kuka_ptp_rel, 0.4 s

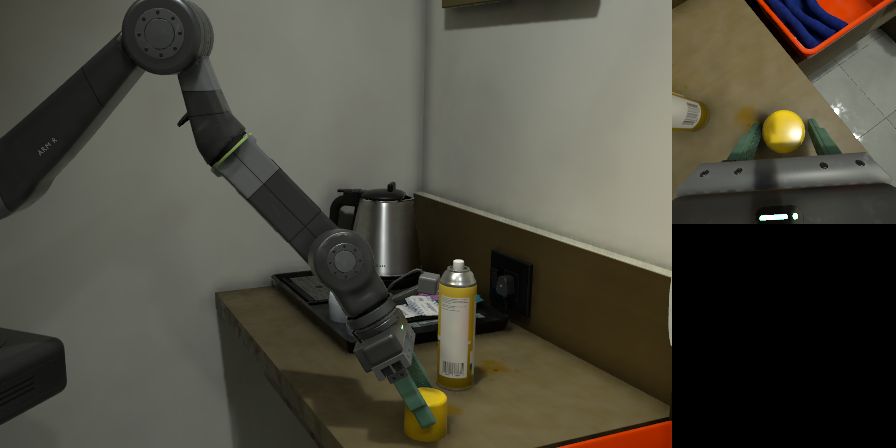R joints 69 60 76 -15 14 -159, 233 -672 40, 12 -50 -86, -97 -25 0, 67. Torso joints 450. Camera -651 -919 476, 90 38 -21, 39 -92 0

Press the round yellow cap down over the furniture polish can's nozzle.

PTP_REL {A1 0.11, A2 1.83, A3 -1.65, A4 -0.01, A5 -0.19, A6 -0.08}
GRIP(67.0)
